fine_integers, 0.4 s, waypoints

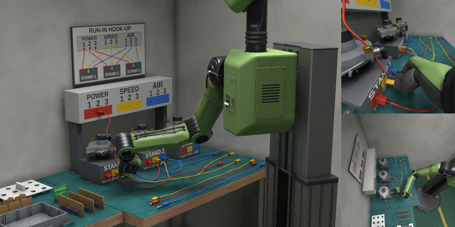R 342 -573 45, 32 -45 -83, -86 -50 -6, 0, tips 15 40 124, 16 55 125, 7 44 69, -10 40 61. Base. Camera 756 1454 733, -28 -94 -21, -96 29 -1
34248,-57333,4481,24111,-14186,7705,0,1464,3987,12434,1634,5525,12543,658,4358,6897,-980,4047,6110,0,0,0

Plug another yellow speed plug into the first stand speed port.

34815,-58109,4558,24121,-14181,7712,0,1866,7074,10937,2198,2562,10956,661,4365,6420,-978,4148,5727,0,-1,2
